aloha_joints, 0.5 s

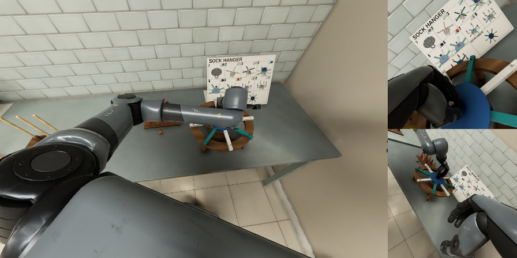R joints 57 129 -56 116 149 -60 -56, 420 -419 1152, 1 0 -100, 62 79 1, 38, tips 17 20 124, 26 74 124, 6 74 124, -13 40 67. L joints 56 36 -68 107 28 -96 98, 577 35 960, 0 0 -100, -93 -38 0, 19, tips 17 -27 123, 25 -62 124, 6 -64 124, -13 -41 58. Torso joints 700. Base. Camera 117 24 1445, 55 20 -81, 35 -94 0
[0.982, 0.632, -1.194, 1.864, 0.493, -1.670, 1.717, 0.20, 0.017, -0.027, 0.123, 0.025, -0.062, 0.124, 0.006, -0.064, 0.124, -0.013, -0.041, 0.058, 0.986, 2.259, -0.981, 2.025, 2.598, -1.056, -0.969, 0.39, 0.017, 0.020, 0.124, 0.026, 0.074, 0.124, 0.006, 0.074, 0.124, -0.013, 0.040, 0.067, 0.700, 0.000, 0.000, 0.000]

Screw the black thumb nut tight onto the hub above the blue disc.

[1.029, 0.938, -1.249, 1.951, 0.857, -0.891, 0.718, 0.04, 0.021, -0.059, 0.111, 0.024, -0.048, 0.119, 0.006, -0.050, 0.118, -0.013, -0.043, 0.056, 0.985, 2.251, -0.980, 2.015, 2.595, -1.060, -0.968, 0.40, 0.017, 0.019, 0.124, 0.026, 0.074, 0.124, 0.006, 0.075, 0.124, -0.013, 0.040, 0.067, 0.699, 0.000, 0.000, 0.001]
